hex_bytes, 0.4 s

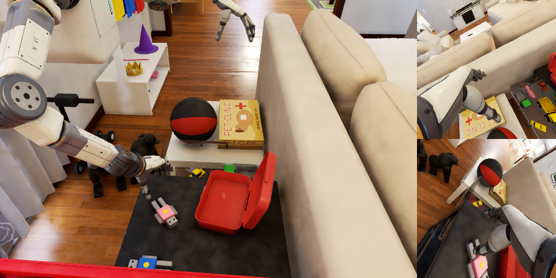R -176 667 587, 20 98 -5, 24 0 97, 82, tips 17 0 125, 21 96 125, 4 96 125, -12 97 122, -28 98 106. L 88 359 997, -2 97 -26, -100 0 8, 96, tips 15 12 123, 21 -106 124, 4 -106 125, -13 -107 122, -28 -104 102. Camera 1387, -1 64 77, 100 1 0

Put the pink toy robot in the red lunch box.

79D7678208167F988A218800800800800800800800800800800800800800800800800800800800800800000800800800800800800800800800800800800800800800
